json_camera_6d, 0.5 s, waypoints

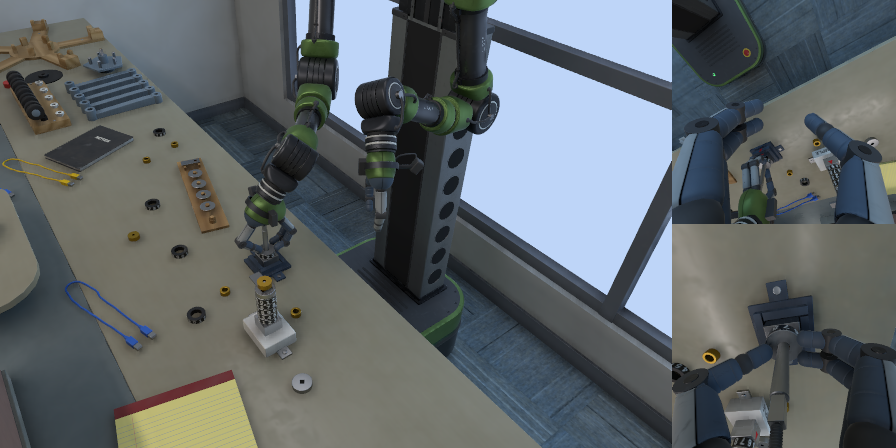R -156 59 1200, -5 78 63, 85 -30 44, 23, tips 0 -20 129, 12 21 130, -12 20 130. L 83 -20 1100, -2 77 63, 4 63 -77, 45, tips 0 32 145, 12 -31 147, -12 -30 146. Base. Camera 848, 1 -78 -63
{"right": {"position": [-0.156, 0.059, 1.200], "rotation": [-0.526, -0.557, 0.643, 0.849, -0.297, 0.438], "gripper": 0.023, "thumb": [0.000, -0.020, 0.129], "index": [0.012, 0.021, 0.130], "middle": [-0.012, 0.020, 0.130]}, "left": {"position": [0.083, -0.020, 1.100], "rotation": [0.999, -0.014, 0.041, 0.041, 0.633, -0.773], "gripper": 0.045, "thumb": [0.000, 0.032, 0.145], "index": [0.012, -0.031, 0.147], "middle": [-0.012, -0.030, 0.146]}, "base": [0.000, 0.000, 0.000]}

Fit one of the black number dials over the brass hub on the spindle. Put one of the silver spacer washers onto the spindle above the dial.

{"right": {"position": [-0.156, 0.057, 1.198], "rotation": [-0.526, -0.553, 0.646, 0.849, -0.301, 0.434], "gripper": 0.061, "thumb": [0.000, -0.040, 0.138], "index": [0.012, 0.039, 0.139], "middle": [-0.012, 0.039, 0.139]}, "left": {"position": [0.084, -0.020, 1.101], "rotation": [0.999, -0.014, 0.041, 0.041, 0.633, -0.773], "gripper": 0.045, "thumb": [0.000, 0.031, 0.145], "index": [0.012, -0.031, 0.147], "middle": [-0.012, -0.030, 0.146]}, "base": [0.000, 0.000, 0.000]}
